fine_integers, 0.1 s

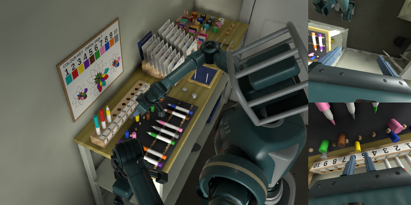R 554 -110 63, 51 1 -86, 0 100 1, 28. L 295 342 259, 0 0 -100, 0 100 0, 110. Base. Camera 61 661 1022, 33 -63 -70, -88 -47 0
55401,-11026,6301,17,26059,150,2758,29487,34228,25902,-9,31414,-12,11000,0,0,0

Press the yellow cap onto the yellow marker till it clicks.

55412,-11257,6269,36,26068,111,2758,29493,34248,25887,-4,31416,-2,11000,-12,-20,-1
